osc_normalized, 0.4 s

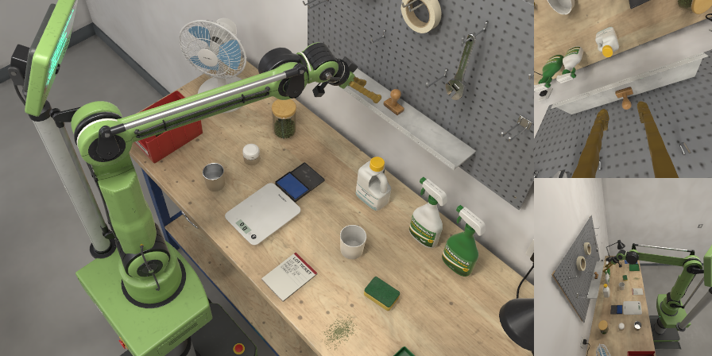R 766 -182 521, 66 -11 -74, 16 99 0, 55. Camera -218 -997 1760, 36 49 -79, 76 -64 -5

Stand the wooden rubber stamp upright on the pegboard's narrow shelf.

done
